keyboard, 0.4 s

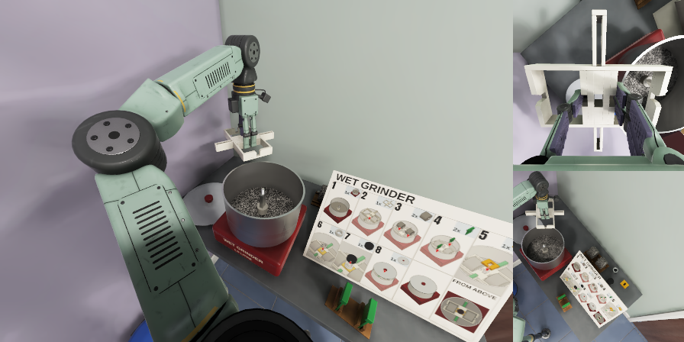R -36 278 531, 0 100 1, 45 1 -90, 49. Base. Camera 580, 0 62 78, 100 0 0

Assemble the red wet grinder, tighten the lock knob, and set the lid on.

> d30 r1 s77 q16 x10
